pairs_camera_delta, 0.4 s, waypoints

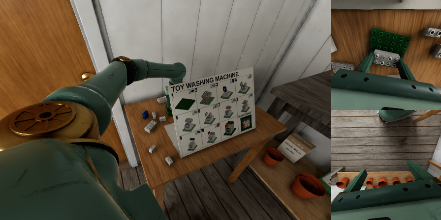R 400 300 161, 0 74 67, -57 -55 61, 110. L 54 -29 796, 0 74 67, -99 12 -12, 63. Base. Head 55 42. Camera 1295, 0 -74 -67

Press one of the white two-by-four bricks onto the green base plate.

R: position x=+0 y=+0 z=-1 rotation rx=+0.1 ry=+0.0 rz=+0.0 | L: position x=+0 y=-1 z=-1 rotation rx=+0.1 ry=+0.0 rz=+0.0 grip=+13 | base forward=+0 left=+0 turn_left=+0.0
